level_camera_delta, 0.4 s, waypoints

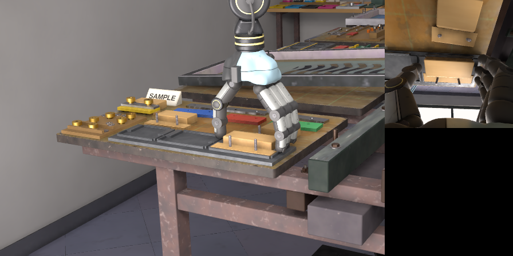R 101 393 1281, -1 100 0, 83 1 -56, 128, tips 0 -77 176, 30 75 178, 0 74 178, -30 81 178. Base. Camera 431, -2 28 96, 100 6 0

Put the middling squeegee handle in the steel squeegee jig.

R500492501500500500501t500500500i500500500m500500500r500495500 B500500500
